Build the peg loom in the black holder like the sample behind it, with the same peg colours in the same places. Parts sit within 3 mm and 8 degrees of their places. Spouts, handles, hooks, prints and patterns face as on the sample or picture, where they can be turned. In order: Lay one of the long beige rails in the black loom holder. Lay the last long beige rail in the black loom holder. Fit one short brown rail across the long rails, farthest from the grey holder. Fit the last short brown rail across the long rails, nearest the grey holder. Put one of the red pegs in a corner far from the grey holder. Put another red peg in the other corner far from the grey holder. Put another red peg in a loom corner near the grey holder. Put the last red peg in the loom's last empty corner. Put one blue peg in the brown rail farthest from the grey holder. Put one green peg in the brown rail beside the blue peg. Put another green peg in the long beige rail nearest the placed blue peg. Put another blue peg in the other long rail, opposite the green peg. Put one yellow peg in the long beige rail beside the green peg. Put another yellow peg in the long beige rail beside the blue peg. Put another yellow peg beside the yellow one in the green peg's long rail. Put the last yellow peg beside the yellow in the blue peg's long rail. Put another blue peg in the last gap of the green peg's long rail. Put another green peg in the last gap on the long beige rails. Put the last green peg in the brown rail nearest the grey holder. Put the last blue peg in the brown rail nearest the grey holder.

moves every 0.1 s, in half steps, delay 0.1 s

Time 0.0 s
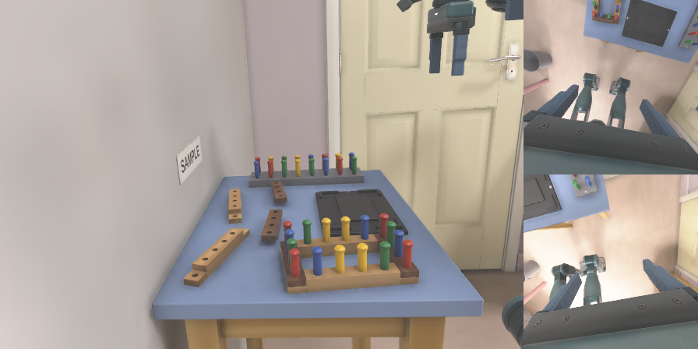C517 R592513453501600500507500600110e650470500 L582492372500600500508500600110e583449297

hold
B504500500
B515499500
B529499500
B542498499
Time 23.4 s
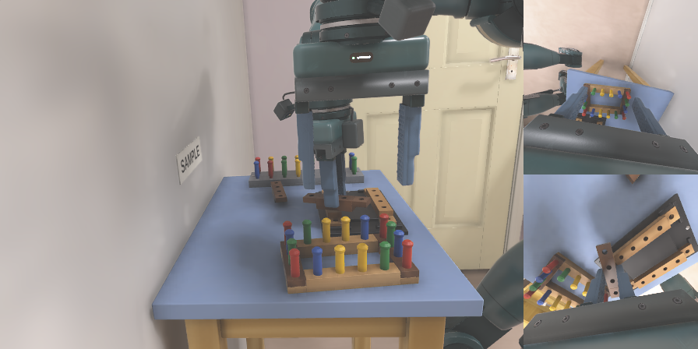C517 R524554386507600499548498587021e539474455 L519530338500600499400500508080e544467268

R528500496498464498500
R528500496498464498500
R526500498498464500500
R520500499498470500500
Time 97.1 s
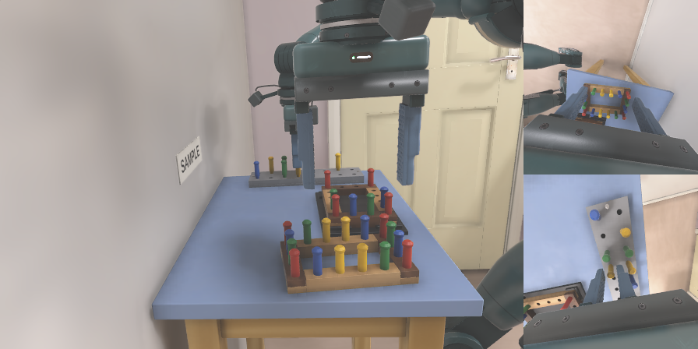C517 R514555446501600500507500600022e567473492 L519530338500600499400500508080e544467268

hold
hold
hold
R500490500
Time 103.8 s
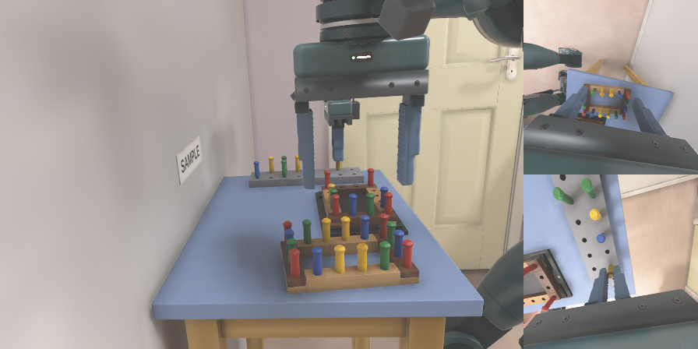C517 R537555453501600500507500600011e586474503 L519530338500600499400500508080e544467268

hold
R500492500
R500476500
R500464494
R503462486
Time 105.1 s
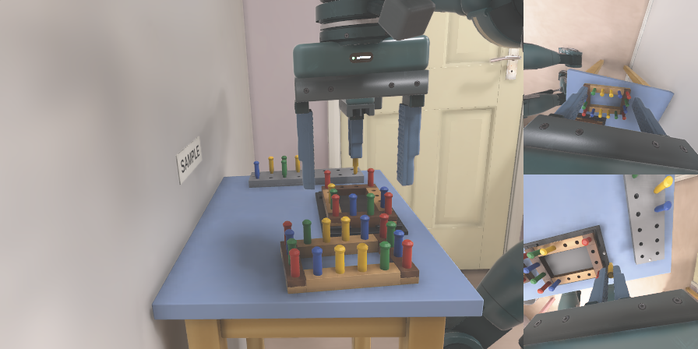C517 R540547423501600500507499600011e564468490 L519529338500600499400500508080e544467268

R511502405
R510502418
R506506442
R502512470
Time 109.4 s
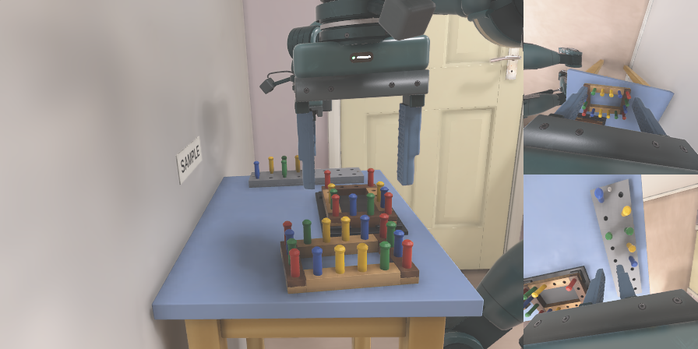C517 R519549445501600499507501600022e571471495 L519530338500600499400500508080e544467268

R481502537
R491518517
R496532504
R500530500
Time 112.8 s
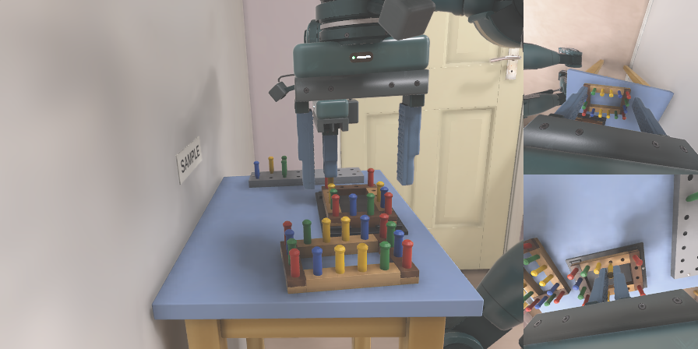C517 R524549406501600500507500600011e549468472 L519529338500600499400500508080e544467268

hold
R500504500
R500510500502500500500
R500516502
R500520502
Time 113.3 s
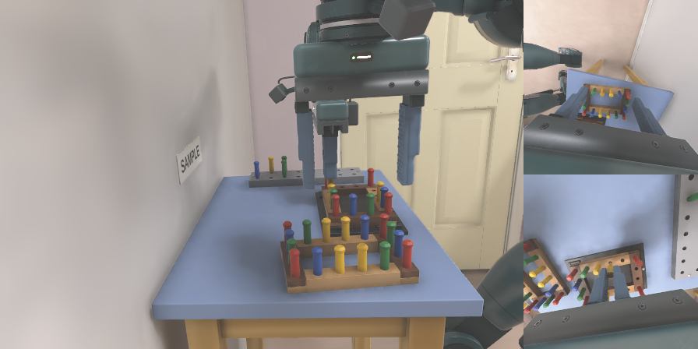C517 R524550406501600501507499600011e548469472 L519530338500600499400500508080e544467268

R500520502
R500522502
R502524502
R502524502
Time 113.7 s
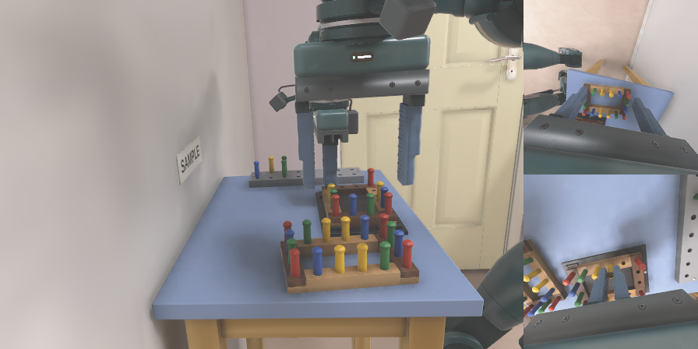C517 R524554406500600500507500600011e548471472 L519529338500600499400500508080e544467268

hold
R502518504
R502518504
hold
R502516504
R502510502
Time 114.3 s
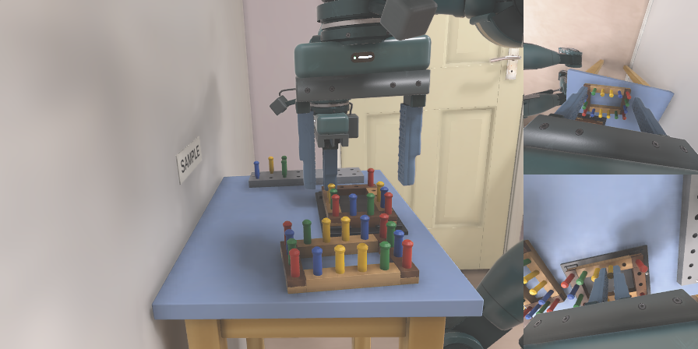C517 R524555406500600500507500600011e548471471 L519530338500600499400500508080e544467268

R500502500500502498510
R500500500500502498505
R500500500
hold
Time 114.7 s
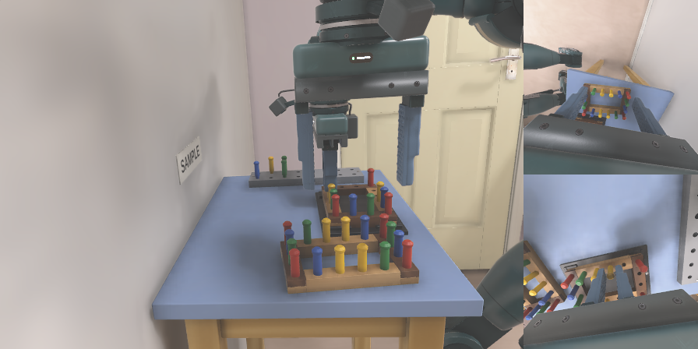C517 R524555406501600500508499600016e548472471 L519530338500600499400500508080e544467268

R500496500
R500484500
R500470500e504476500
R498466502
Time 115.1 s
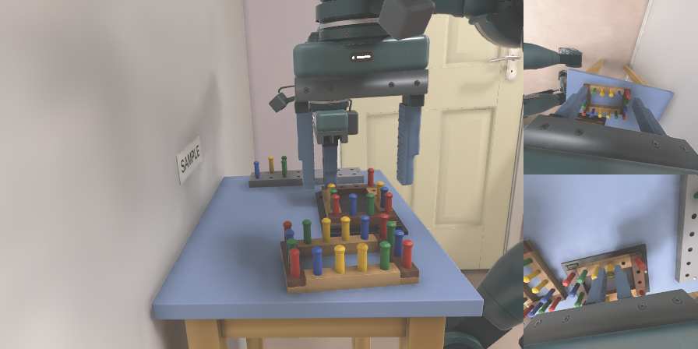C517 R524553406501600501508499600016e548471472 L519529338500600499400500508080e544467268

R495472508
R488484525
R479494545500498500506
R467500568
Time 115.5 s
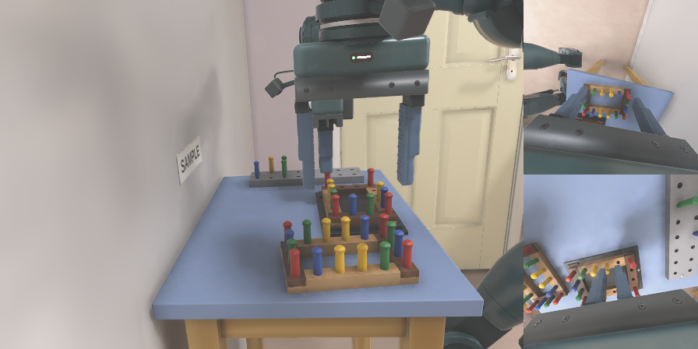C517 R522547410501600500508499600016e550467474 L519529338500600499400500508080e544467268

R460500583
R457500591
R455500593
R455500593e528502528
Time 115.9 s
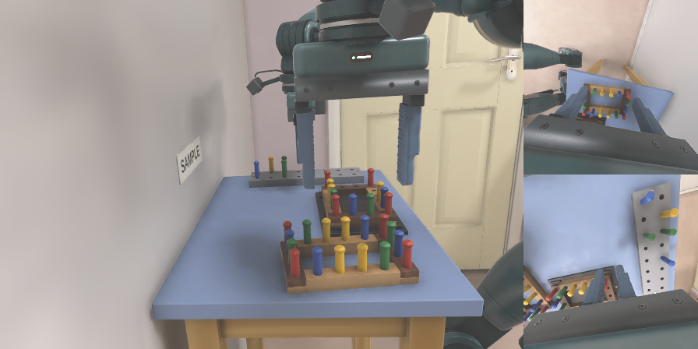C517 R513547428501600500507500600022e557469483 L519529338500600499400500508080e544467268

R455500593
R456500589
R460502581
R472502562
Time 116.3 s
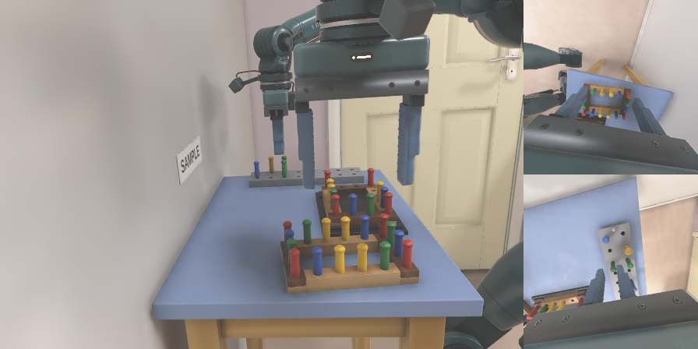C517 R503548448501600500507500600022e562470488 L519529338500600499400500508080e545467268

R481506541
R491524519
R498538504
R498534500
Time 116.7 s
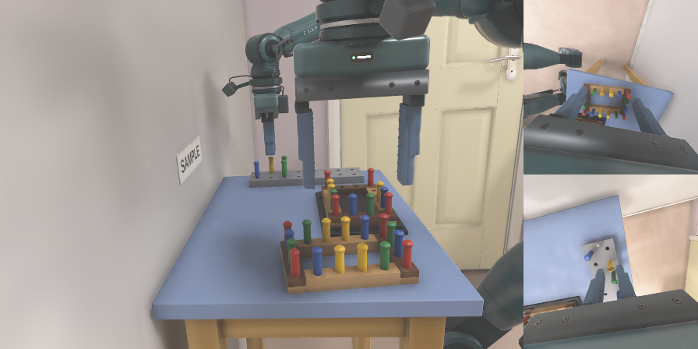C517 R500551455501600500507500600022e563472489 L519530338500600499400500508080e544467268

R500522500
R500510500
R500504500
hold
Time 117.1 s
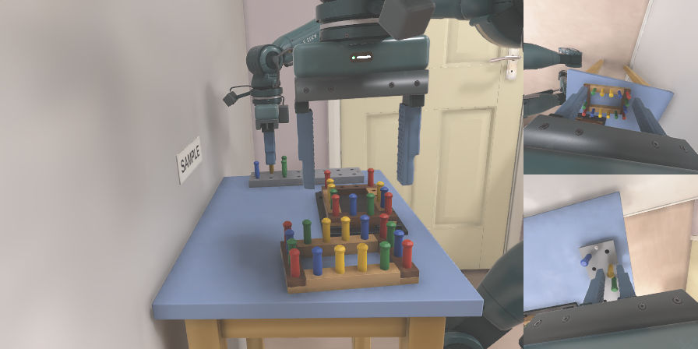C517 R500555455501600500507500600022e562475489 L519530338500600499400500508080e544467268

hold
R500500500500500500478
hold
hold
hold
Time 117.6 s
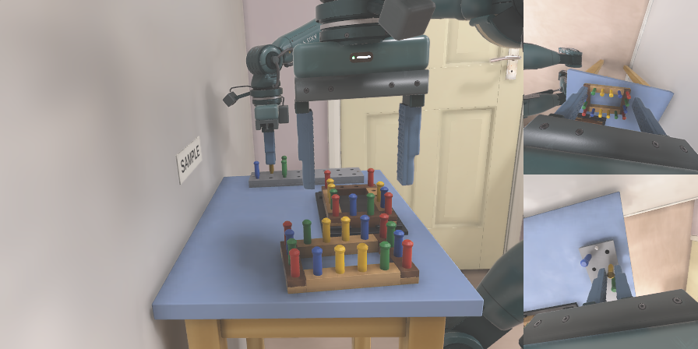C517 R499555455501600500507500600012e562475489 L519530338500600499400500508080e544467268

R500498500
R500484500
R502466498
R507444490e510470505
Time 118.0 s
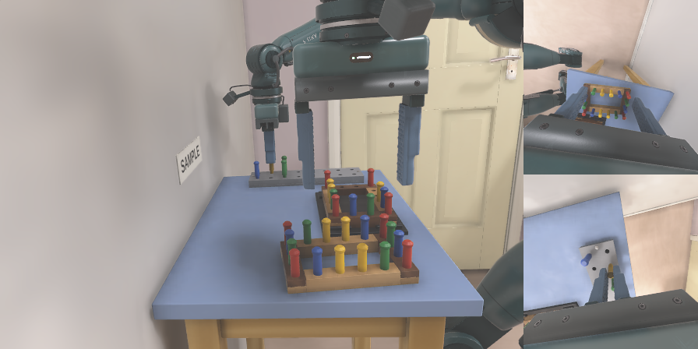C517 R499554455501600500507500600011e562474489 L519530338500600499400500508080e544467268

R515430481e512464505
R531444464e514474507
R548468445e510484505
R559486432e508482503
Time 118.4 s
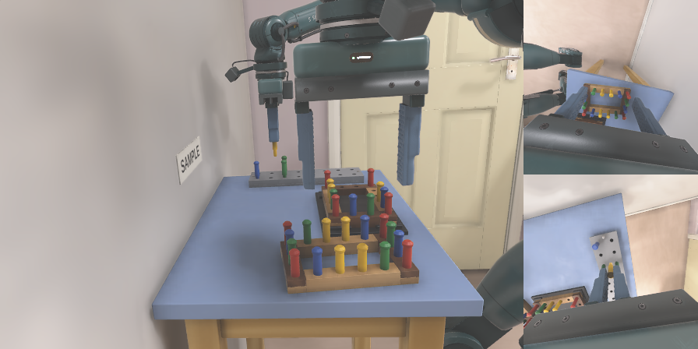C517 R503541451501600500507500600011e565468490 L519530338500600499400500508080e544467268

R564496424
R566502420
R566502420
R566500422
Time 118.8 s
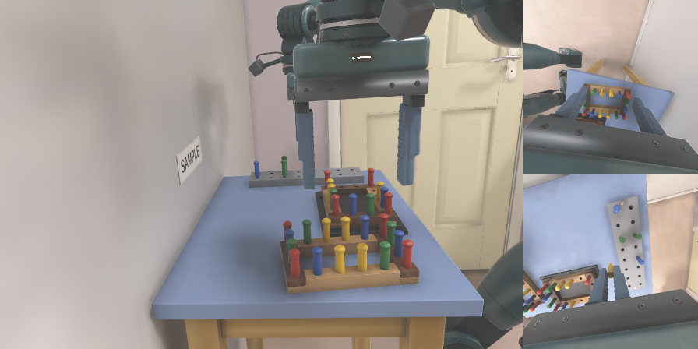C517 R517540435501600501507499600011e565465490 L519530338500600499400500508080e544467268

R566500422
R566508422
R564520424e461494459
R557534432
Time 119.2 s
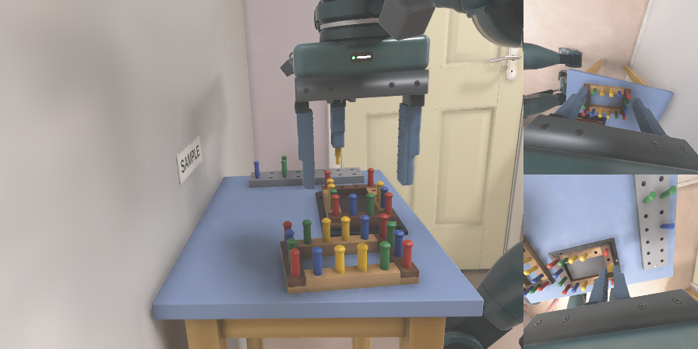C517 R532540418501600501507499600011e560464485 L519530338500600499400500508080e544467268

R548542441
R535536460
R520522477
R509510491
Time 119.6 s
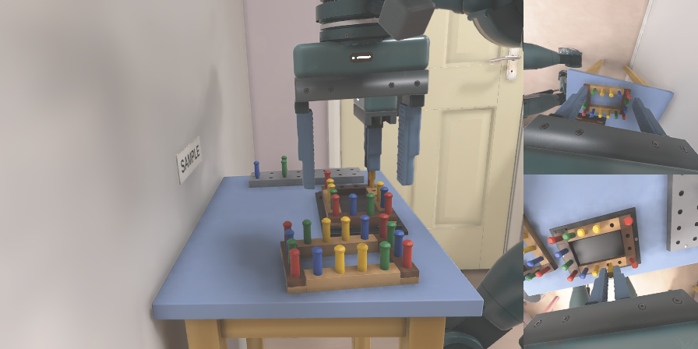C517 R543548405501600501507499600011e551466475 L519530338500600499400500508080e544467268

hold
hold
hold
R500502500
R500506500498502500500
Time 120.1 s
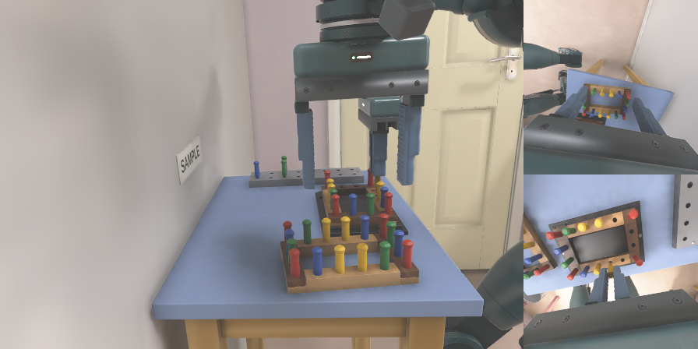C517 R544549404501600501507499600011e550467474 L519530338500600499400500508080e544467268

R500514502
R500518502500500500500
R500520502
R500522502
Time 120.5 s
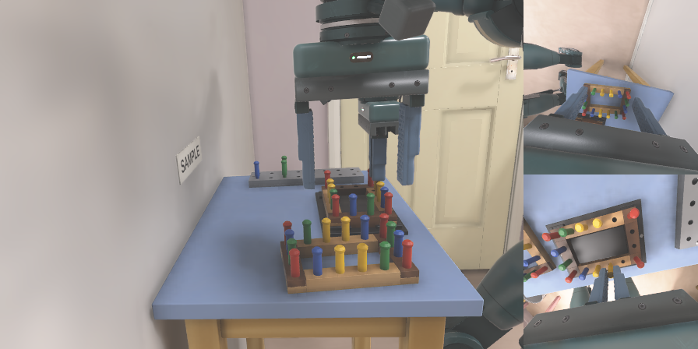C517 R544552404501600500508500600011e550469474 L519529338500600499400500508080e544467268

R500522504
R500522504
R502518502
hold
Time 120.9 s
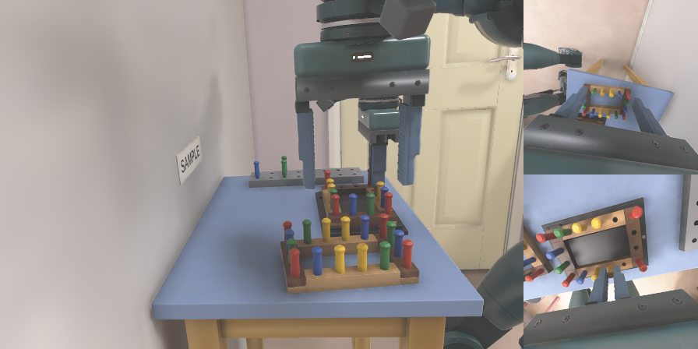C517 R544554404500600499508501600011e550470474 L519529338500600499400500508080e544467268

R502516504
hold
R502514504
R500508502
R500502502502500498510
R500500502500500500505
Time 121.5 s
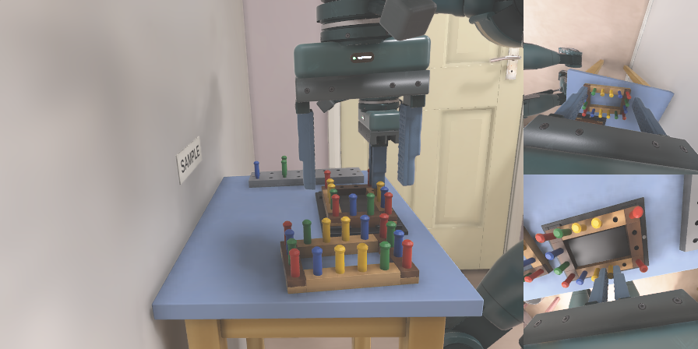C517 R544555404501600500508500600011e549471474 L519530338500600499400500508080e544467268

R500500500500500500500
hold
R500496500
R500484500
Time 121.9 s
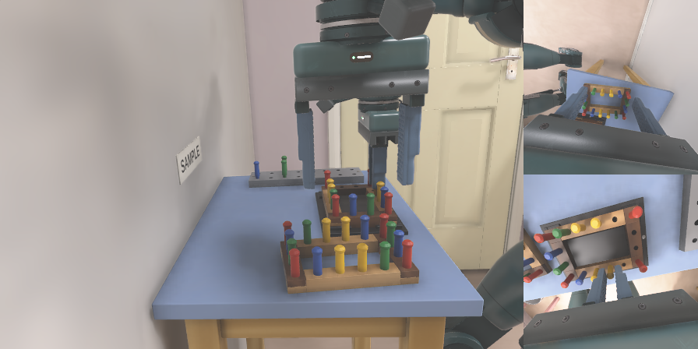C517 R544555404501600500508500600016e549471474 L519529338500600499400500508080e544467268

R500470500
R500470500
R500480502
R493490514
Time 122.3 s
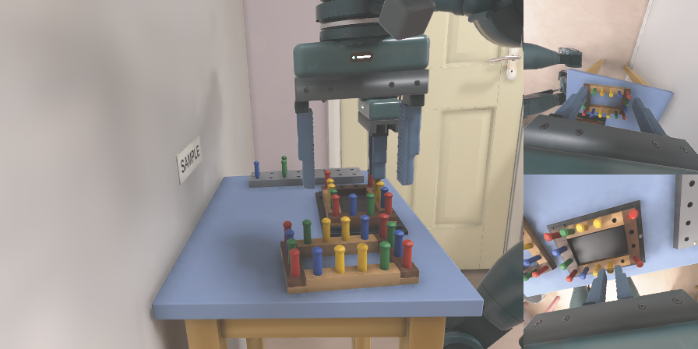C517 R544550405501600500508500600016e550468475 L519529338500600499400500508080e544467268

R486496531500500500506e520492523
R474500558e539494547
R464500582e552502556
R459500593e560504558
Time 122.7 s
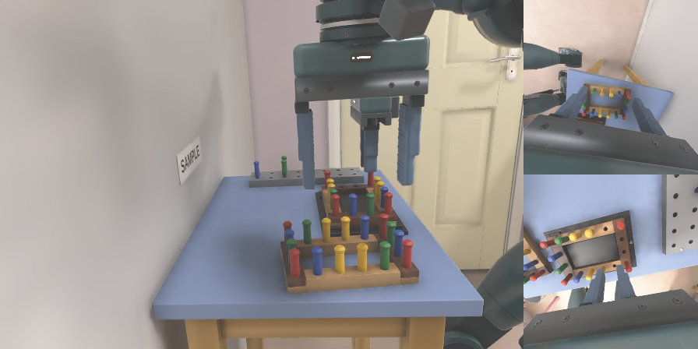C517 R541549412501600500508500600022e555467481 L519530338500600499400500508080e544467268

R457502599
R457500601
R457500599
R459500595
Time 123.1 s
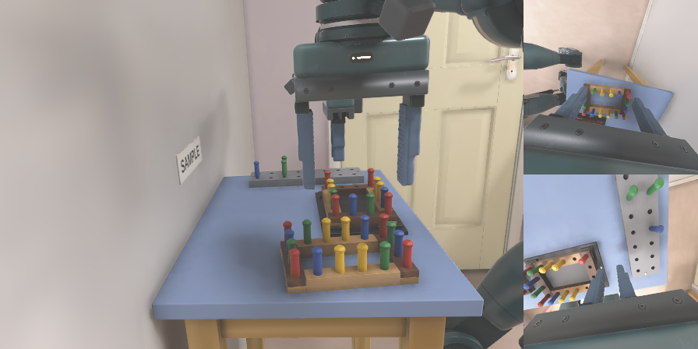C517 R530549436501600499508501600022e572469495 L519530338500600499400500508080e544467268

R462500588
R471500566e521500512
R483504541
R491518519
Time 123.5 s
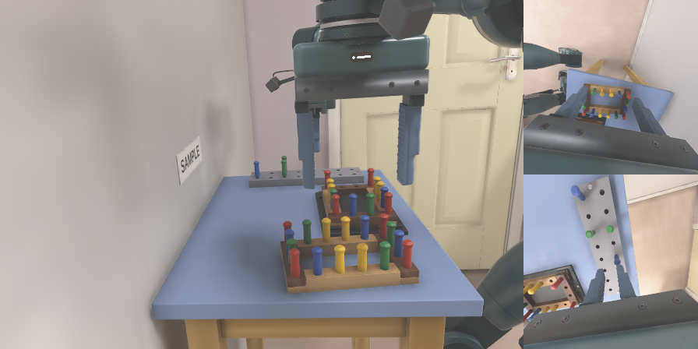C517 R523549451501600499508501600022e577470498 L519529338500600499400500508080e544467268

R498532506
R500530500
R500522500
R500512500
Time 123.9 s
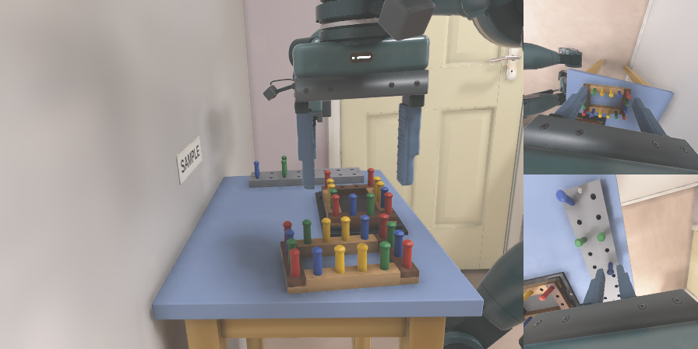C517 R522554454501600500508500600022e576472498 L519530338500600499400500508080e544467268

hold
hold
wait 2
R500500500500500500478
hold
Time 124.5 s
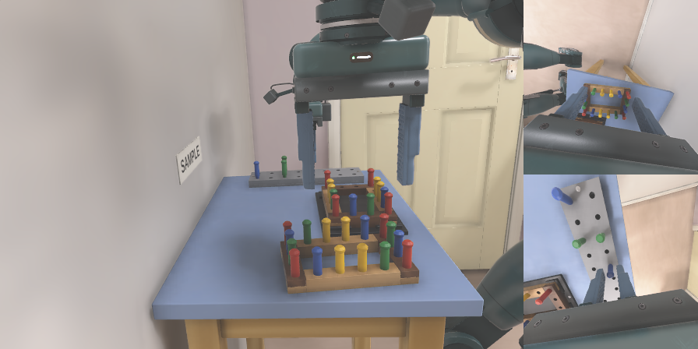C517 R522555454501600500508500600022e576472498 L519530338500600499400500508080e544467268

hold
hold
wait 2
R500492500
R500476500
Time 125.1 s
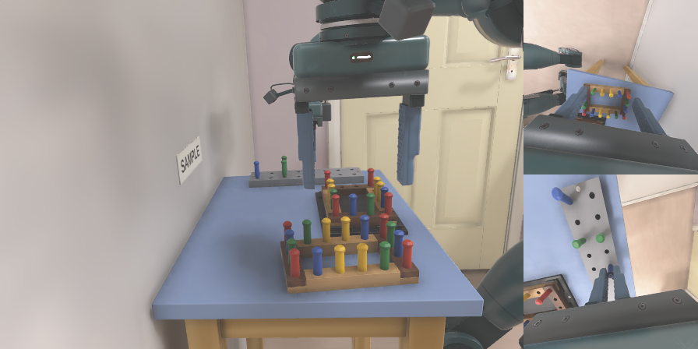C517 R522555454501600500508500600011e576472498 L519530338500600499400500508080e544467268

R501452492
R501430482
R503432460
R503454434e469468478
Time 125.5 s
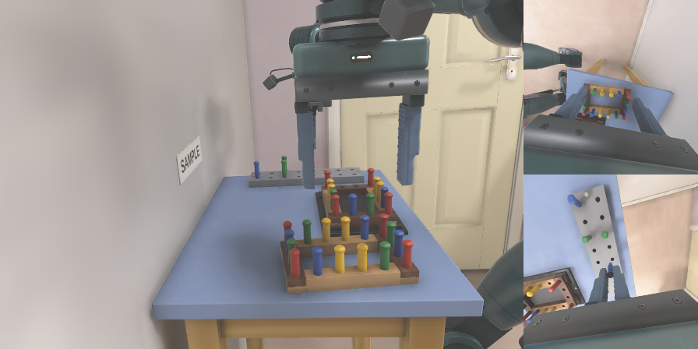C517 R522545452501600500508500600011e578469499 L519530338500600499400500508080e544467268

R504478412
R505492400
R507498396
R507500396
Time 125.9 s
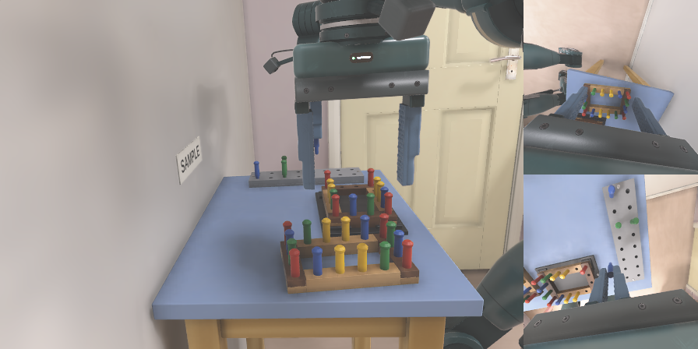C517 R523539431501600500508500600011e564463489 L519530338500600499400500508080e544467268

R505506408e442490442
R503514430
R503528458
R501544482
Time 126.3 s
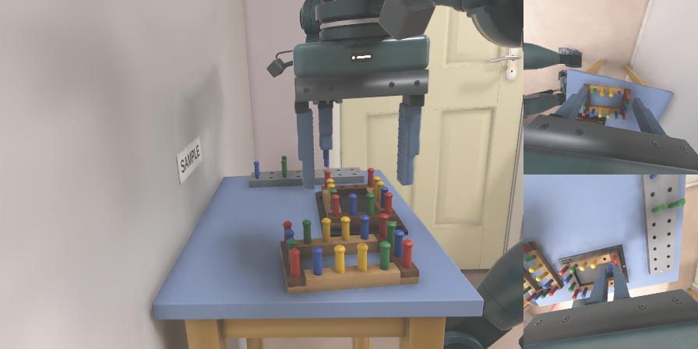C517 R525540415501600501508499600011e555462479 L519529338500600499400500508080e544467268

R498544496
R500532500
R500518500
hold
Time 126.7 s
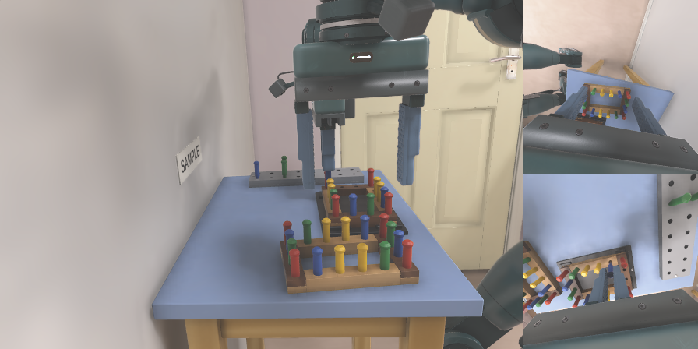C517 R525549412501600500508500600011e552467477 L519530338500600499400500508080e544467268

hold
hold
R502502500
R502506500502498500500
R500508500
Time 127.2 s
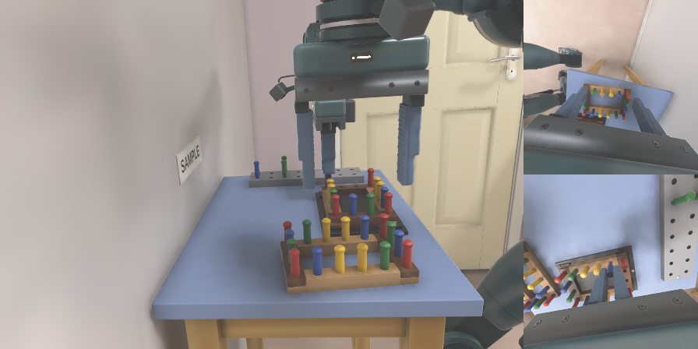C517 R525550412501600500507500600011e552467477 L519530338500600499400500508080e544467268

R500508500500500500500
hold
hold
hold
R500506500
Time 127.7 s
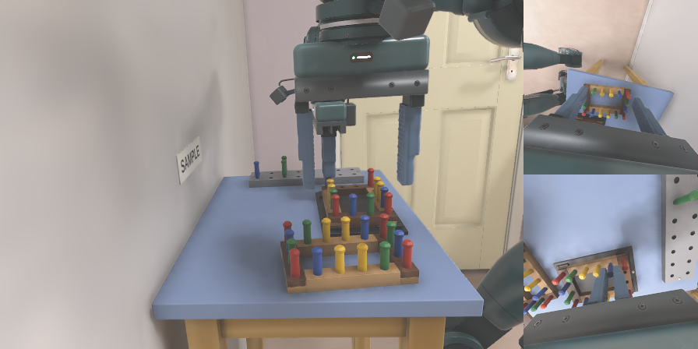C517 R525551412501600500507500600011e552468477 L519530338500600499400500508080e544467268

R500512502
R500516502
R500520502
R502524502
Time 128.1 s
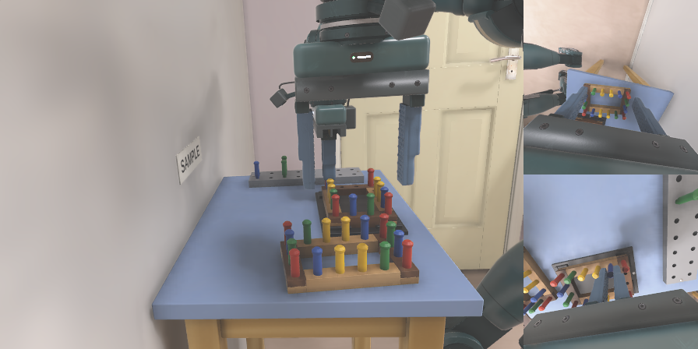C517 R525553412501600500507500600011e552469477 L519529338500600499400500508080e544467268

R502524502
hold
hold
hold
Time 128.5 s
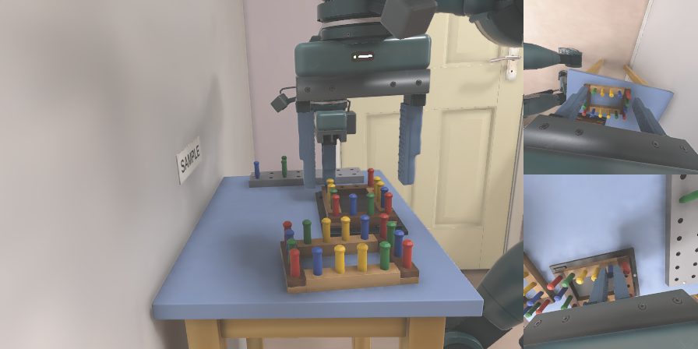C517 R525555412500600500507500600011e551470476 L519529338500600499400500508080e544467268

R502510502
R500502500500500498510
R500500500500500498505
R500500500
hold
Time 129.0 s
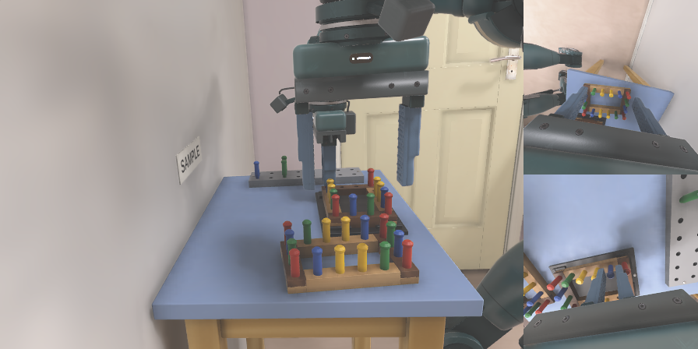C517 R525555412501600500507500600021e551470476 L519530338500600499400500508080e544467268

R500496500
R500484500e502484500
R500472500
R500472500
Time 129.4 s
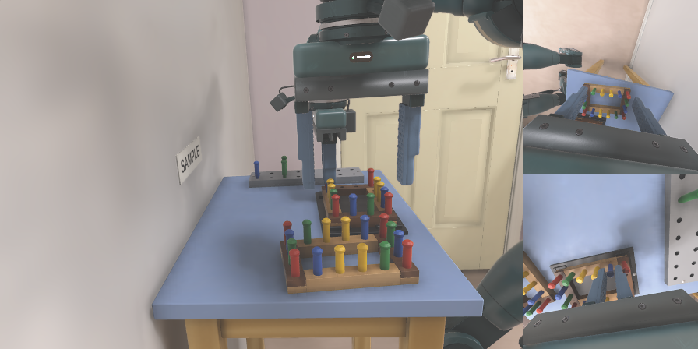C517 R525553412501600500507500600016e551468476 L519529338500600499400500508080e544467268

R500480502
R495490512
R486496525500500500506
R472500550
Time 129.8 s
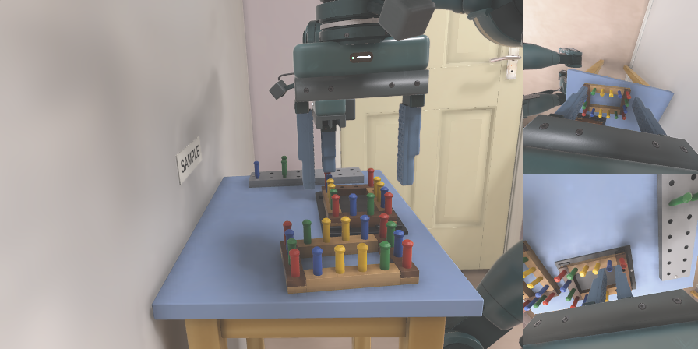C517 R525549413501600500507500600016e553466478 L519530338500600499400500508080e544467268

R461500571
R454500585
R453500591
R456502589
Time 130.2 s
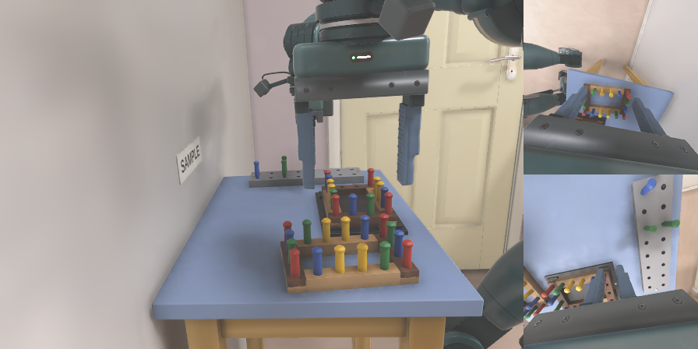C517 R516548427501600500507500600022e558468484 L519530338500600499400500508080e544467268

R458502579e517502515
R468500558
R480502535
R491518515
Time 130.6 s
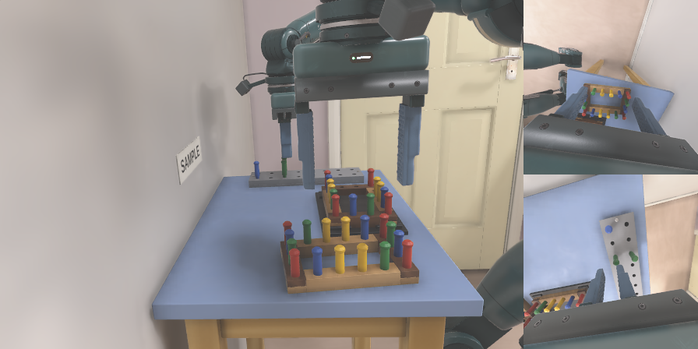C517 R507549444501600500507500600022e563469489 L519530338500600499400500508080e544467268

R498532504
R500530500
R500520500
R500512500
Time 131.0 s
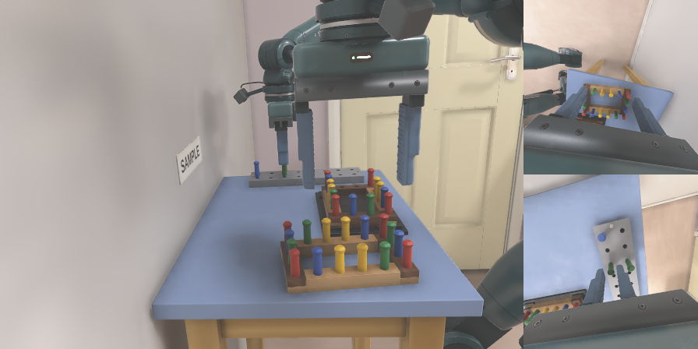C517 R506554446501600500507500600022e562471488 L519530338500600499400500508080e544467268

hold
hold
hold
R500500500500500500478
hold
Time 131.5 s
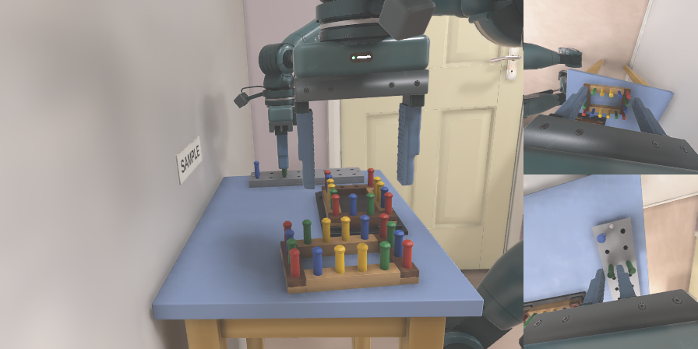C517 R506555446501600500507500600022e562472488 L519530338500600499400500508080e544467268

hold
hold
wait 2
R500492500
R500476500
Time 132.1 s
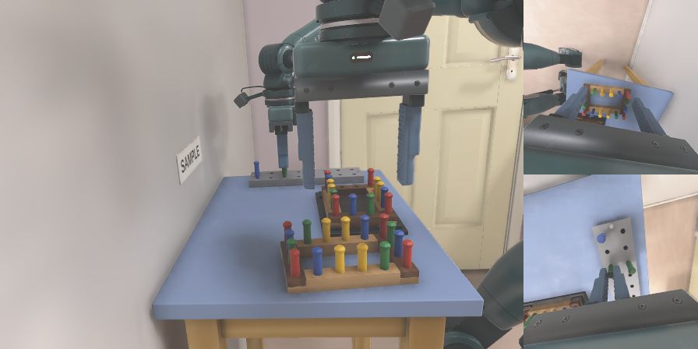C517 R506555446501600500507500600011e562472488 L519530338500600499400500508080e544467268

R504464496
R509462491
R522470479
R539486463
